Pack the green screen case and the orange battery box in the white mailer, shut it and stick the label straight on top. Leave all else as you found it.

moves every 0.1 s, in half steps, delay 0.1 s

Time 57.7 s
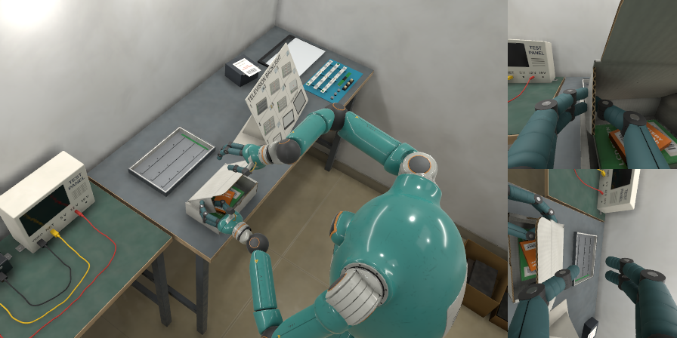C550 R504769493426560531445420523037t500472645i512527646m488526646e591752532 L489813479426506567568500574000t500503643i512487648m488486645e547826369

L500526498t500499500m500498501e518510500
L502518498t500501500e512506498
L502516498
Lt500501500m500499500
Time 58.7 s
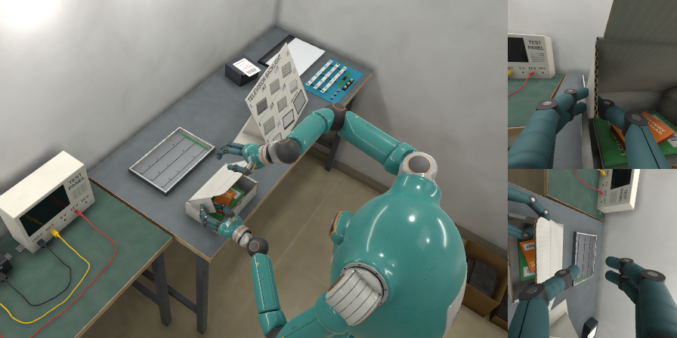C550 R504768493426560531445420523037t500472645i512527646m488526646e591752532 L490818479426507567568500574001t500505643i512488648m488486645e551828369

Li500527486m500516493
Lt500477485i500527486m500516493
hold
R502506498500500502500
R514530486506500514500 Lt500478485
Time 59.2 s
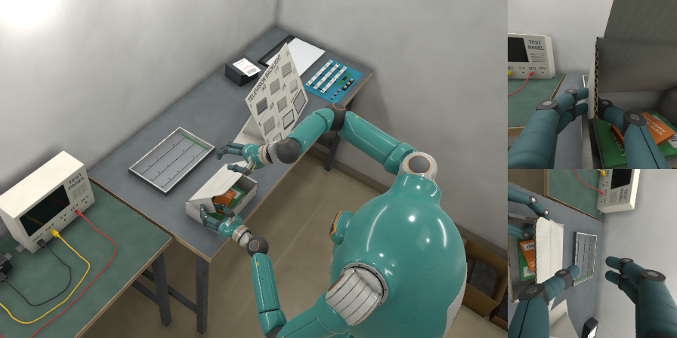C550 R504769493426560531445420523037t500472645i512527646m488526646e591752532 L490818479426507567567500574000t500503643i512489647m488489644e552828369

R527556477509500522500
R525554479506500518500
R516536488502500510500
R514528490
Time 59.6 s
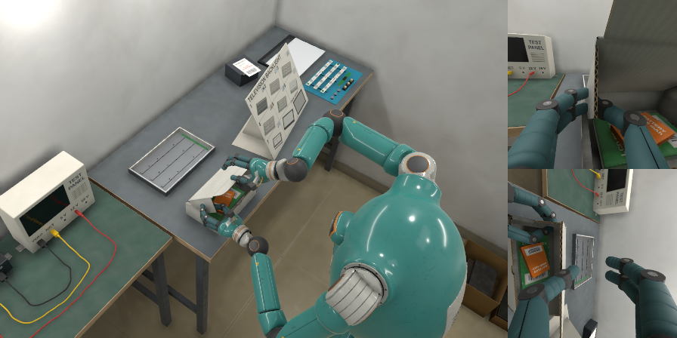C550 R508778489419549534455413519037t500473645i512527646m488526646e592760532 L490818479426507567567500574000t500503643i512489647m488489644e552828369

R516534488e502512498
R512538490500500496500t500497500
R508538494498500492500t500496501
R504540496494500486500t500494501
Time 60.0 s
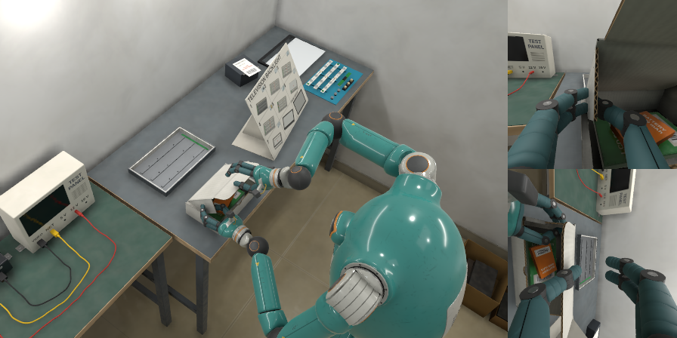C550 R511784487420549534455413519034t500476644i512527646m488526646e593763532 L490818479426508567567500574000t500503643i512489647m488489644e552828369

R500538500492500484500
R496536504492500482500t500493501 L500496500
R492534506493500478500t500493502
R488534508493500478500t500492502
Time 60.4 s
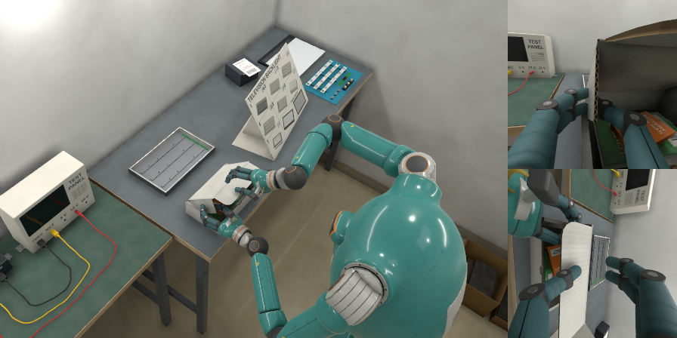C550 R511792487427562530443421524034t500476644i512527646m488526646e593765531 L490818479426507567567500574000t500503643i512489647m488489644e552828369

R486532508493500480500t500491502
R484532510492500482500t500490502
R484530512492500482500
R482530513493500478500t500490502
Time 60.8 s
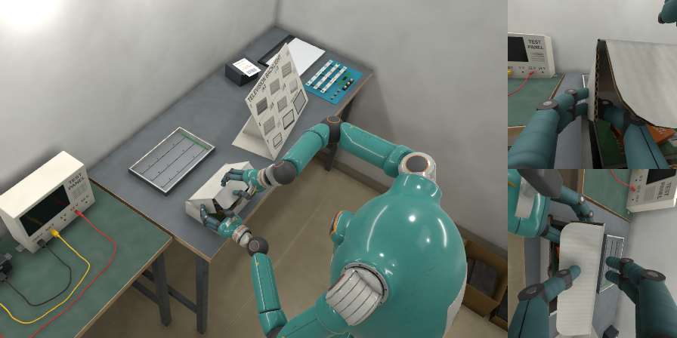C550 R508797488437573526433432528038t500472645i512527646m488526646e591766530 L490818479426507567567500574000t500503643i512489647m488489644e552828369

R478526515491500474500t500492502
R474522517487500470500t500496502
R474520517485500464500t500506499i500496499m500497499
R474518517483500456500t500519495i500488497m500490498
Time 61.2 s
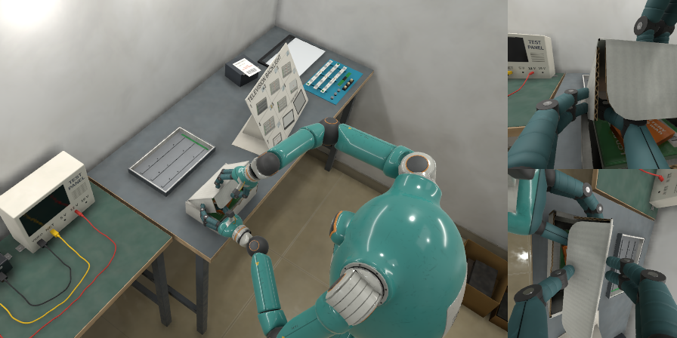C550 R504802491452585520422448533045t500465647i512528646m488526646e589765527 L490818479426507567567500574000t500503643i512489647m488489644e552828369

R476516515483500454500t500515496i500491498m500492499
R486512510487500470500t500507498i500494499m500497500
R496510502494500488500t500501500i500498501m500501501
hold
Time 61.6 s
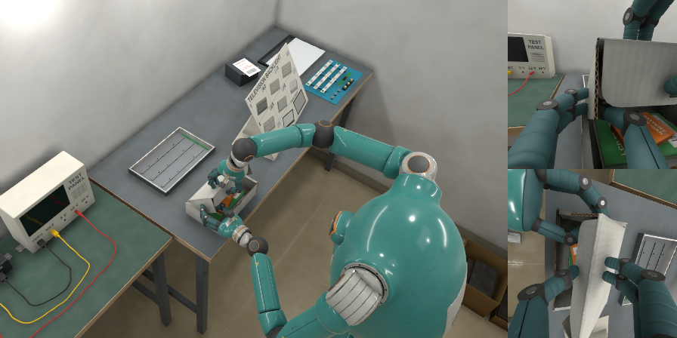C550 R501804493474596510412472538033t500473645i512525645m488521645e582761519 L490818479426507567567500574000t500503643i512489647m488489644e552828369

hold
Ri500497500
Rt500502500 Lt500482490i500520491m500512495
Rt500501500i500498500m500501500 L502498498t500494497i500507498m500504499
Rt500499500i500499500m500502500 L504496496t500501500i500499500m500499500
L512496490t500502500i500498500m500498500
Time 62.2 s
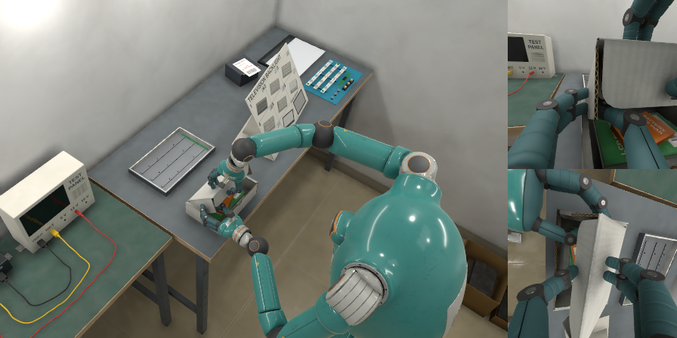C550 R501804493475596511412473538036t500471645i512526646m488523646e581761519 L490818479426508567567500574000t500504643i512489647m488488645e552828369

L526496483t500503499i500497499m500497499
Rt500503500i500496500m500499500 L543500469t500503499i500496499m500496499e527510467
R500506502500500500500t500504500m500498500e502496504 L555500460t500510501i500495499m500493501e535510457
R504508498506500508500i500495500 L561498454i500497500m500495502e541510451
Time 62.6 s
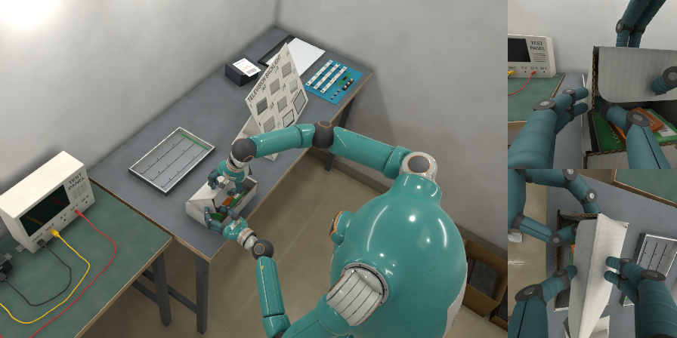C550 R501804493475596511411473538039t500469645i512527646m488525646e581761518 L495817475427507567568500574004t500507643i512486647m488486644e555829365

R510514494512500518500t500505499i500496499 L555492452498500502500t500510502i500496500m500495502e537504449
R516526490515500524500i500495499 L528486441486502512500t500509501i500495500m500496501e500486436
R516532488519500529500i500496499 L494472434473506519500t500507501m500498501
R514536488519498527500t500504500i500494499m500498500 L466468433465510525500
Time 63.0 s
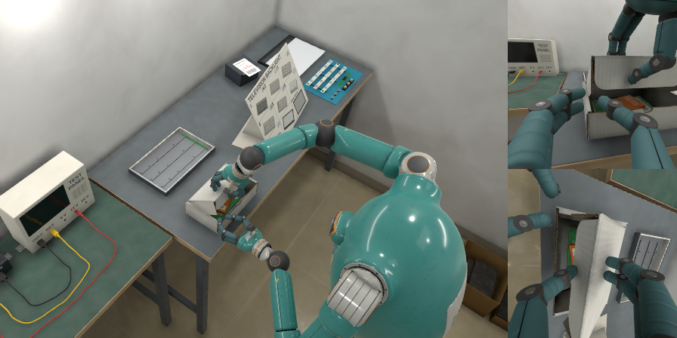C550 R503807492464592518416460535037t500471645i512527647m488523646e584763523 L506815464427508567568505573021t500518645i512481647m488480646e560829353

R512534490517498524500 L448466437461510529500e414420420
R510532492513500522500 L437466446461510531500t500501500e412404428
R510528494508500514500t500503499i500496499 L431468454463512531500e418394436
R516518500486498486500t500501500i500499500m500499500 L425470462463514531500
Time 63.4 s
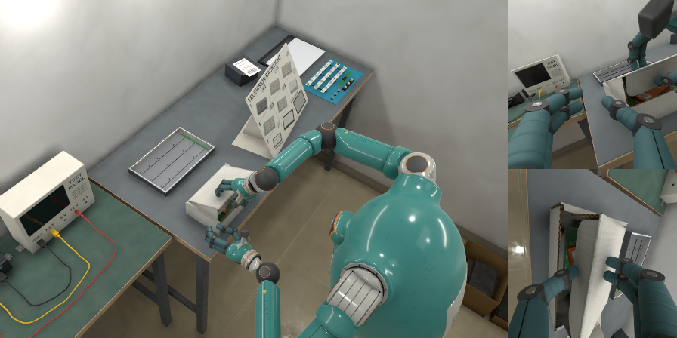C550 R505813490448580530425441529037t500471646i512527647m488523646e588769525 L496808450430512570568539562027t500522645i512478647m488478647e543813336

R524510505467498457500t500499500i500501500m500501500 L419474466463514531500
R526506511467500451500t500498500i500501500m500501500 L413472472463514533500
R524514511477500457500t500497499i500502499m500501499 L411476476465514533500
R520522507485500470500t500495499i500503499m500502499 L407476477467514533500e462408489
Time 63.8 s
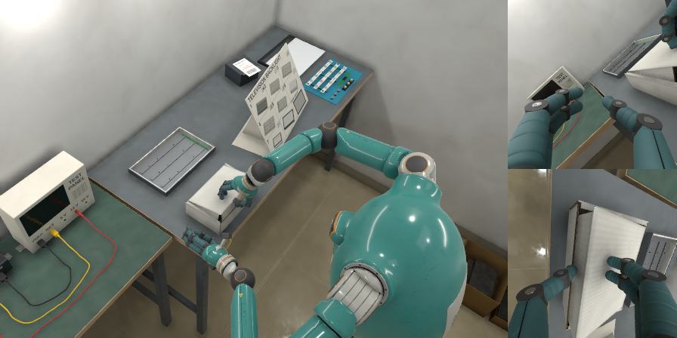C550 R510816490465593515415462536042t500470646i512529647m488527647e589769526 L479802443434515574560569540027t500523645i512478647m488478647e529790326

R516524502492500482500t500490500i500511500m500513499 L407476477467516535500e468418495
R514524500496500490500t500492500m500514499 L409474475469516535500e476432499
R510522500m500513499 L417474474473514531500
R504512500t500498500i500505500m500505500 L439476478481510523500
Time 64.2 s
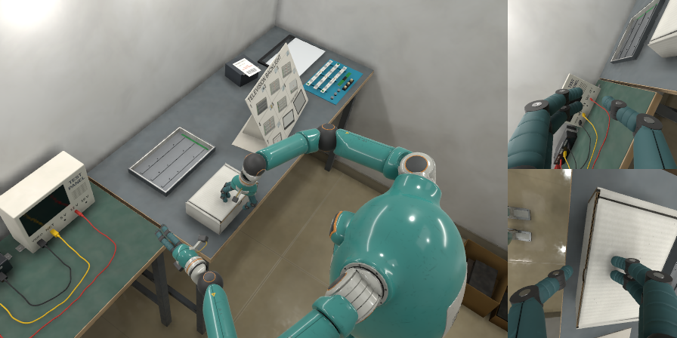C550 R514821491480598508410479538058t500461645i512537646m488537646e588770525 L459797438439517577542589514027t500523645i512478647m488478647e522772325

R502506502i500504500m500499501 L462488485488506516500
R500492502 L482494494
R498474502t500504500i500497500m500496500
R500454502500502502500t500505500m500495500e496470506 L500500500500500500500
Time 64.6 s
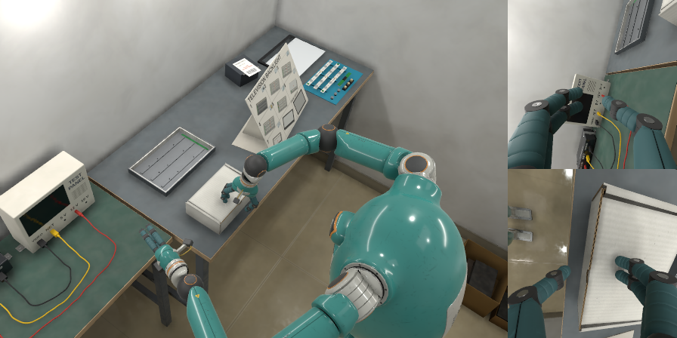C550 R515821491481598508410479538065t500459645i512541646m488541646e589771525 L450794435441517579531595503027t500523645i512478647m488478647e521768325

R504444504496508504500t500509500i500488500m500491500
R516450512490520510500t500512500i500488500m500488500
R523462521484532516500t500512500i500488500m500488500
R529470525482540517500t500511500i500488500m500488500
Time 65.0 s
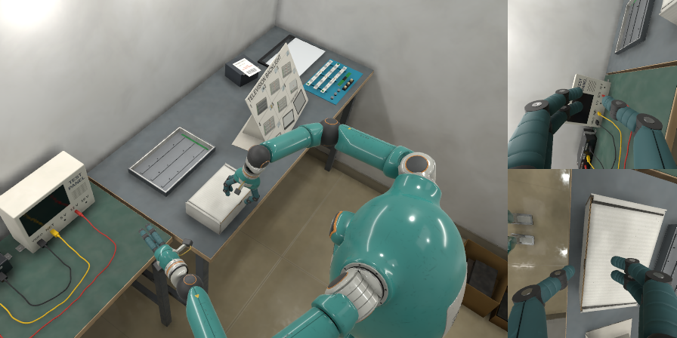C550 R516811492477597506414477545048t500468645i512532646m488533647e590766529 L450793435441517579531595503027t500523645i512478647m488478647e521768325

R529470525479542519500t500503500i500497500m500498500
R529470523479542519500t500512496i500490498m500490498
R529470523479542519500t500501500i500499500m500499500
R529468523479542519500t500511497i500491498m500490498
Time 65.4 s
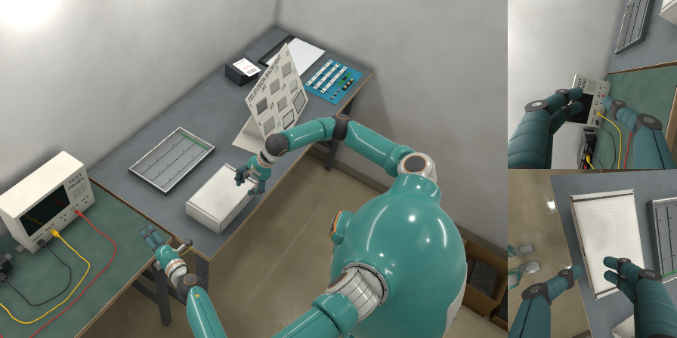C550 R522804497464593501436475572029t500478645i512523646m488524646e601769538 L450794435441517579531595503027t500523645i512478647m488478647e521768325

R531470523479542519500t500497502i500500501m500499501
R531470525479542519500t500506499i500495499m500494499
R529470525479542519500t500495502i500502501m500502501e549506523
R529468523481542519500
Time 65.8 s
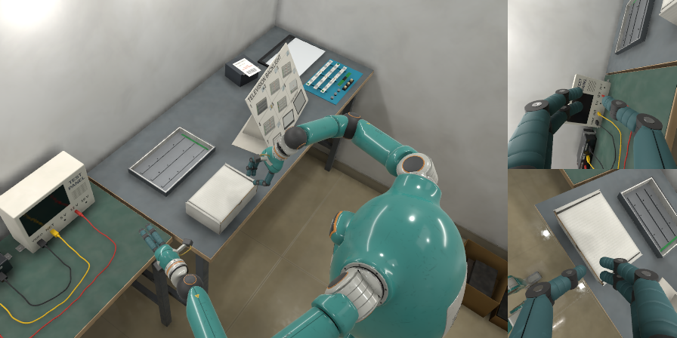C550 R529797502451587500465480592019t500482644i512518646m488518646e613772544 L450794435441517579531595503027t500523645i512478647m488478647e521768325

R529468521481542519500
R529470523479542519500
R527472523479540519500
R521478519484530516500
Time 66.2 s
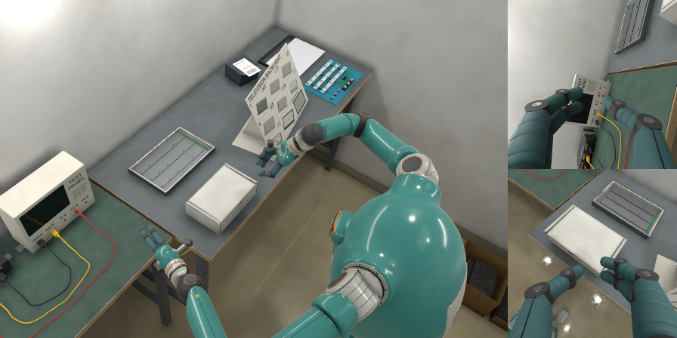C550 R535790507439579506498491600023t500479645i512520646m488519646e622774548 L450794435441517579531595503027t500523645i512478647m488478647e521768325

R516484512490522510500
R508492506
hold
R500502500500500500500
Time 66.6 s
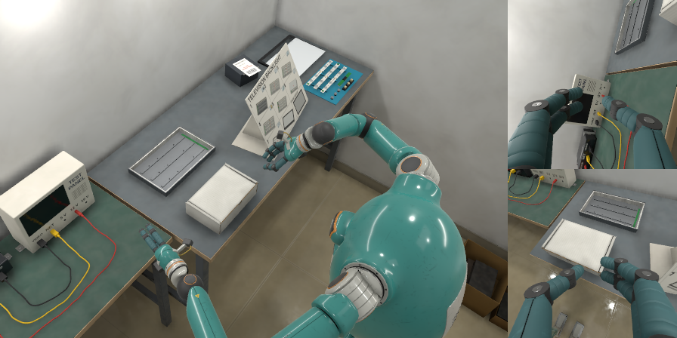C550 R539786510434574510515500599023t500479645i512520646m488520646e627775549 L450794435441517579531595503027t500523645i512478647m488478647e521768325

hold
hold
B504498495
B510495485
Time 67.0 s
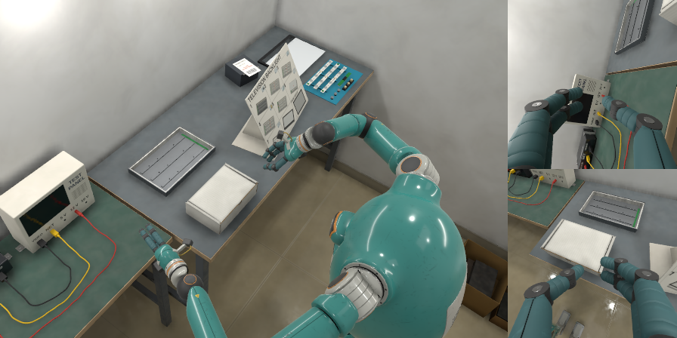C550 R539786510434574510515500599023t500479645i512520646m488520646e627776549 L450794435441517579531595503027t500523645i512478647m488478647e521768325

B517492474
B524489463
B530485453
R498500502 B535482445
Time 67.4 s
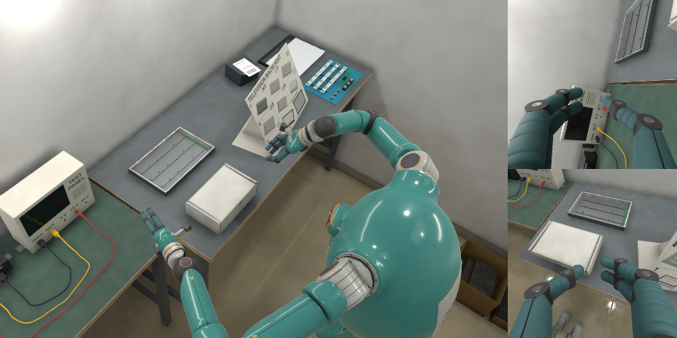C550 R542786522434574515522500597023t500479645i512520646m488520646e633776555 L448793453447517583531595501027t500523645i512478647m488478647e511768339

B539479438
B543477432
B546475427
B548474423
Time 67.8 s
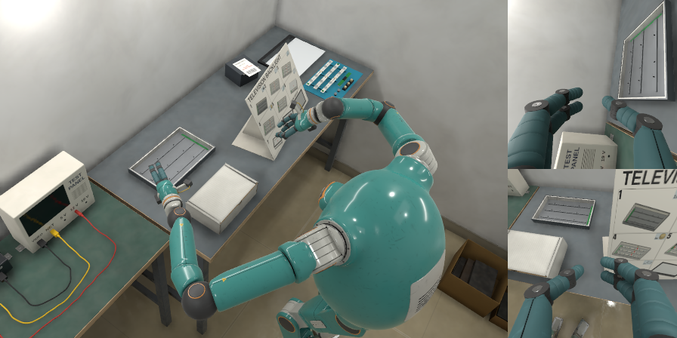C550 R554786553438574527540500592023t500479645i512520646m488520646e649776568 L449794503463517591531595495027t500523645i512478647m488478647e490768379

B549473421
B549473420
B549474422
B547475425
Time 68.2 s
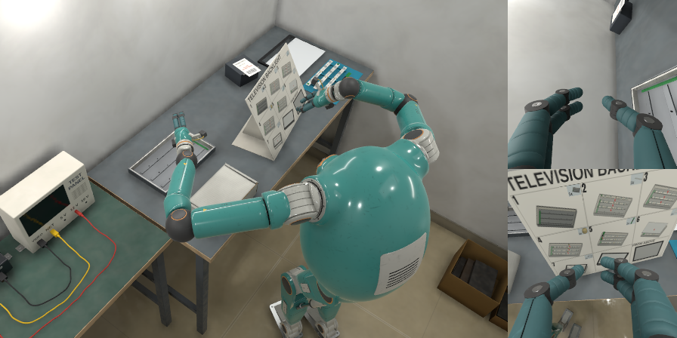C550 R577786588446574540560500580023t500479645i512520646m488520646e674776581 L463794564485517597529595488027t500523645i512478647m488478647e474768434

B544476429
L502498498 B541478435
B537481442
B532484450
